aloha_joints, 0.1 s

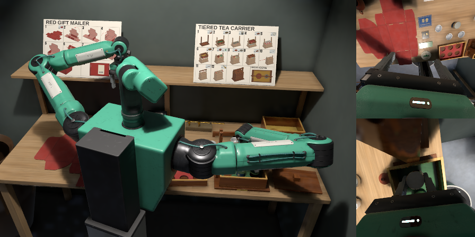R joints 103 69 -125 124 -115 83 -47, 461 -419 865, 9 -35 -93, -96 -27 1, 43. L joints 122 57 -89 121 -61 104 -112, 423 251 1183, 0 0 -100, 0 -100 0, 110. Torso joints 611. Base. Camera -714 -456 1868, 78 29 -55, 36 -93 1
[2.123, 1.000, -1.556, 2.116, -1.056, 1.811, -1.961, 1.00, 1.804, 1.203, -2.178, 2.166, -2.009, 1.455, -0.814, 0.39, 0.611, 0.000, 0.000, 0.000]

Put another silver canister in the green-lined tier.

[2.122, 1.001, -1.557, 2.118, -1.057, 1.810, -1.961, 1.00, 1.738, 1.221, -2.134, 2.174, -2.055, 1.460, -0.823, 0.32, 0.612, 0.000, 0.000, 0.000]
